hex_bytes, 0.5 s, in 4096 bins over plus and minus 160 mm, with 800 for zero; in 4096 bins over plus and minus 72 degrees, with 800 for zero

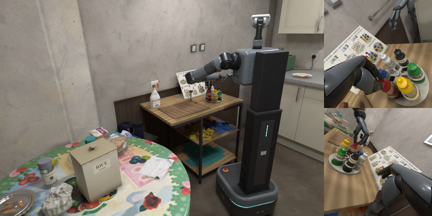R 690 625 2225, -29 96 2, -96 -29 6, 96, tips 17 -13 122, 29 106 123, 6 107 125, -18 107 121. L 448 619 2025, 0 100 3, 3 3 -100, 4, tips 17 -34 124, 24 -55 124, 6 -55 123, -13 -40 67. Base. Camera 762, -2 37 93, 100 5 0

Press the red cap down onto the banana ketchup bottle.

800800800800800800017800800800800800800800800800800800800803801668800800800F1B7FA7F47F47FF7EB8028007E2811800800800800800800
